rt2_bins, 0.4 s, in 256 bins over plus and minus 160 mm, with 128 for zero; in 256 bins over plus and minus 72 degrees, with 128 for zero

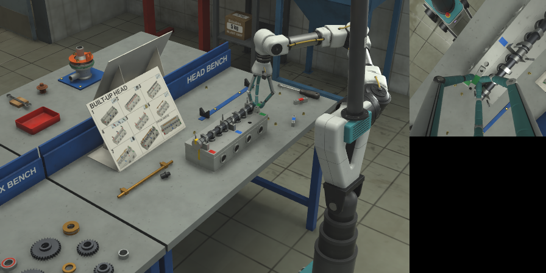R 549 -179 153, 2 9 -100, 96 27 4, 9, tips 0 -15 199, 5 7 197, -5 7 197. Base. Camera -777 1517 1388, 58 -60 -54, -73 -69 -2

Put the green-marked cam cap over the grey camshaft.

0 147 114 137 126 137 45 255 128 128 128 128 128 128 128 128 128 128 128 128
